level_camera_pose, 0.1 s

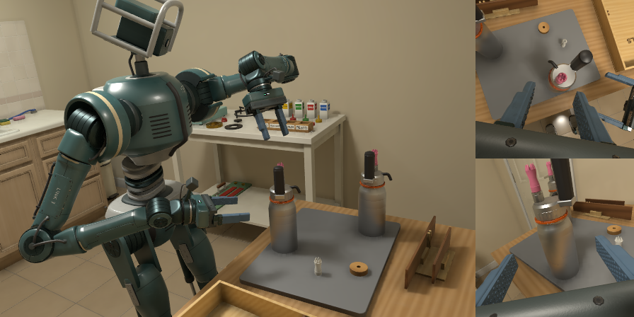R -39 467 967, 95 16 28, 28 0 -96, 100. L 78 296 1064, 23 87 -44, -89 1 -45, 50. Base. Camera 631, -3 32 95, 100 9 0
R490617492595516528528500404100 L519574516523587456411501455050 B500500500

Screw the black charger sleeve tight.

L519574518523587456413498451050
